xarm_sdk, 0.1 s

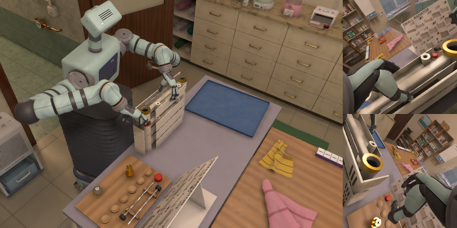R 417 -309 1108, 0 0 -100, 98 17 0, 31, tips 13 9 91, 13 70 92, 5 37 62. L 462 -70 1099, -17 -26 -95, -97 24 11, 57, tips 12 -3 105, 19 -72 106, 4 -73 105. Base. Camera 821 -1034 1968, -23 68 -69, 93 36 4
right.set_servo_cartesian([417.4, -309.5, 1107.7, 179.7, 0.0, 100.0])
right.set_gripper_position(329)
right.move_thumb(13.2, 9.2, 91.0)
right.move_index(12.6, 69.5, 91.8)
right.move_middle(5.3, 36.6, 62.3)
left.set_servo_cartesian([461.8, -69.6, 1099.2, 173.7, -16.7, -102.0])
left.set_gripper_position(599)
left.move_thumb(12.3, -3.4, 104.5)
left.move_index(18.8, -72.3, 105.6)
left.move_middle(3.6, -73.3, 105.3)
base.move(0.0, 0.0, 0.0)

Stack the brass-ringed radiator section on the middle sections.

right.set_servo_cartesian([417.1, -309.3, 1108.0, 179.7, 0.1, 100.0])
right.set_gripper_position(335)
right.move_thumb(13.3, 9.1, 90.9)
right.move_index(12.3, 69.7, 91.8)
right.move_middle(5.3, 36.5, 61.9)
left.set_servo_cartesian([461.1, -70.0, 1096.6, 173.7, -16.8, -102.0])
left.set_gripper_position(443)
left.move_thumb(17.5, -48.4, 92.5)
left.move_index(17.5, -42.2, 99.4)
left.move_middle(4.3, -54.8, 101.2)
